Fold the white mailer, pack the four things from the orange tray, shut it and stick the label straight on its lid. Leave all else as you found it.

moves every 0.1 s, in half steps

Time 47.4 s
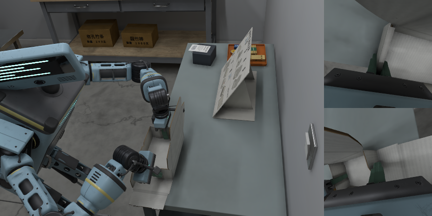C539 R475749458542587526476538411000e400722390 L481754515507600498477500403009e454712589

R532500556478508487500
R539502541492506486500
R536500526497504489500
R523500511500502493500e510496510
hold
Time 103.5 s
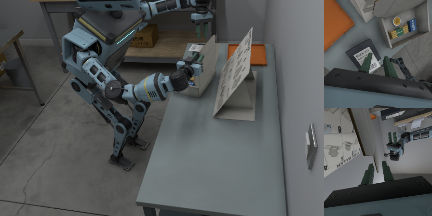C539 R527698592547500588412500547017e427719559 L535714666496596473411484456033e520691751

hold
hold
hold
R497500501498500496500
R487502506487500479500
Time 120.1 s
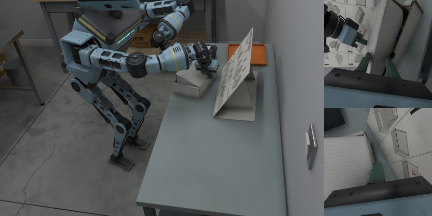C539 R543745612527592528586491449000e452700585 L512733625569562462446579529043e517683708

L486510508520500537500
Re501502498 L481514510526502547507e503498511
Re501500498 L481514510528500551500e501500505
L483514509527500553500
L486516508526500550500
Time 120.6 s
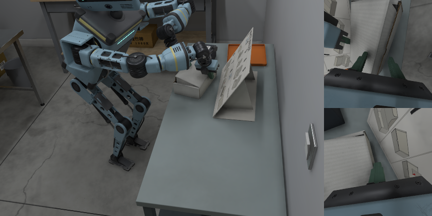C539 R543745612527592528586490449000e452700585 L508735627538590480420543543059e517683710

L487524506524500546500
L491530504517500531500
L497528501508500514500
hold
L500506500
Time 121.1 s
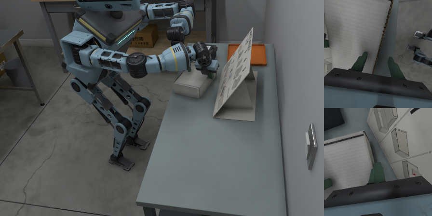C539 R543745612527592528586490449000e452700585 L506741628516598492413518547058e517688708

hold
hold
R504468498 L496476502
R502436497 L494450510499498502500
R475418495500506500500 L496438535491488504500e509470544
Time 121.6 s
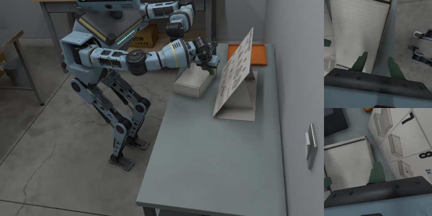C539 R543736611527592528585491449000e452697585 L505734630515598491413518545058e517686709

R446424489499512502528 L496442558483476509470
R426440487497516501500 L499450566481470510500
R414466489499518502500 L500460567482470511500
R403476488501520503500 L499462569482470511500
R391478485501524503500e421484422 L499458578480468511500e498492607
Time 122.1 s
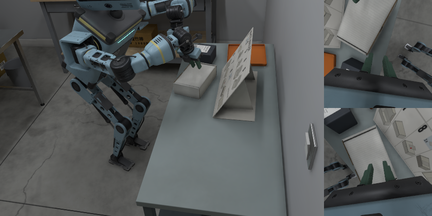C539 R521724608531593522575490435028e438691565 L505722648511597477402515517028e521683732

R377476484499526502500 L499454585478464510500
R370474485499528502500 L498458575481468510500
R370472485501528503500 L499468557486476508500
R373476484500528504500e412482452 L501484531493486505500
R375478485500526504500e413478463
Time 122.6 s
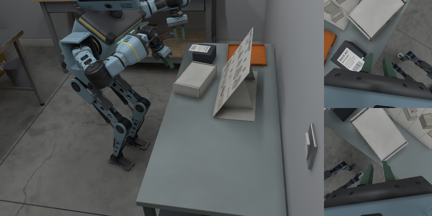C539 R487717604535593513556490418028e413686548 L505713663511593465401509493028e518682755

R391480488500522504500e425482473
R416486489500518504500e441486482
R455492495501510503500e465494489
hold
hold
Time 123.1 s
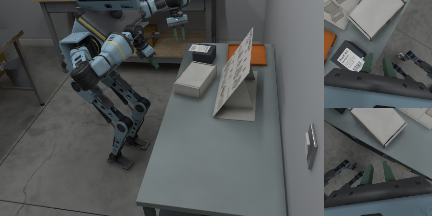C539 R472715602535593510547491412028e400684544 L505714663511593466401509493028e518682755

R500500500
B500500501
B498498507
B495493519
B491488533
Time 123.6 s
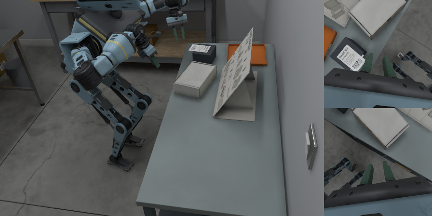C539 R473714605534593511551492414028e403684543 L504714667512593466401509489028e514682758

B488483546
B485480556
B483477564
B482474570
B481473574
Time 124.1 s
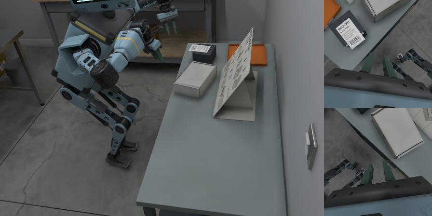C539 R477714619530593518569492428028e421684543 L493714686520593470406509467028e484682776

B481473575
B481473572
B483475567
B485478560
B487482551
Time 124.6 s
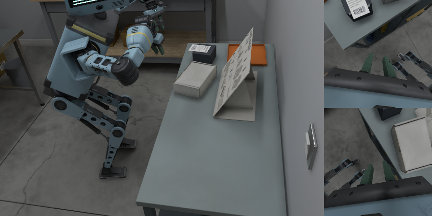C539 R477714634525593526585492448028e443684547 L476714704527593476418509444028e443682789

B489486540
B493491527
B497496513
hold
hold
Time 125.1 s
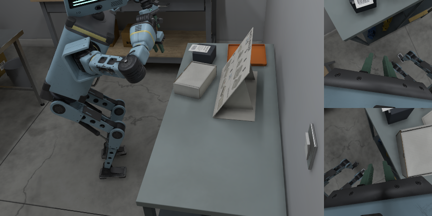C539 R477714639523593527588492454028e450684550 L471714708528593478422509439028e429682791

hold
hold
hold
hold
L516504493507512488500
L533508482514526471500
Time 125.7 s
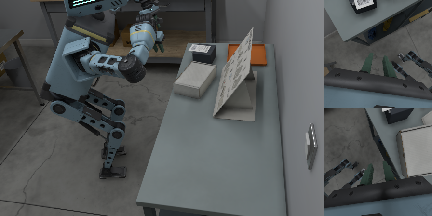C539 R477714639523593527588492454028e450684550 L472714708531593479420513441028e430682791

L549512475521540459500
L558514471525548452500
L561514471527550449500e517510487
L562512469527550446500e513512489
L564512470527550446500e510518494
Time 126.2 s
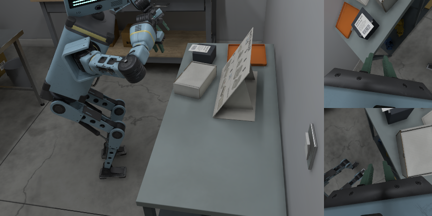C539 R477714639523593527588492454028e450683550 L487717700560577479420558485028e435685786

Re500500500 L561514471526550448500e505524499
L549510475521542456500
L536506482516530468500
L522504490509518480500
L510502494503508490500
